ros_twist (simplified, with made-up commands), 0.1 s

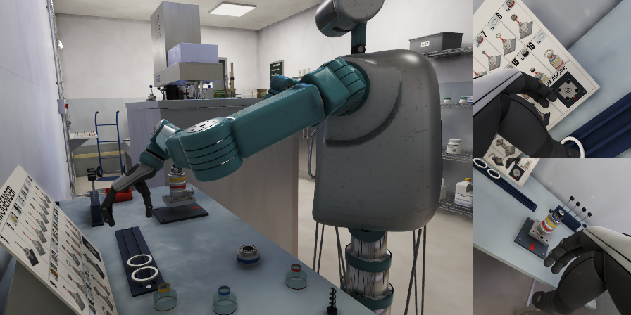R 420 -128 258, 0 0 -100, 70 71 1, 38, tips 14 20 124, 24 73 125, 7 73 125. L 504 421 117, 0 0 -100, -50 -87 0, 75, tips 15 -1 125, 24 -91 126, 7 -92 126. Base. Camera -115 924 393, 51 -84 -18, -86 -51 -3

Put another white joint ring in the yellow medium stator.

right_twist: {linear: {x: 0.000, y: 0.000, z: 0.000}, angular: {x: 0.00, y: 0.00, z: 0.00}}
right_gripper: {position: 0.038}
right_thumb: {thumb_x: 0.000, thumb_y: 0.000, thumb_z: 0.000}
right_index: {index_x: 0.000, index_y: 0.000, index_z: 0.000}
right_middle: {middle_x: 0.000, middle_y: 0.000, middle_z: 0.000}
left_twist: {linear: {x: 0.000, y: 0.000, z: 0.000}, angular: {x: 0.00, y: 0.00, z: 0.00}}
left_gripper: {position: 0.075}
left_thumb: {thumb_x: 0.000, thumb_y: 0.000, thumb_z: 0.000}
left_index: {index_x: 0.000, index_y: 0.000, index_z: 0.000}
left_middle: {middle_x: 0.000, middle_y: 0.000, middle_z: 0.000}
cmd_vel: {linear: {x: -0.159, y: 0.132}, angular: {z: -0.16}}
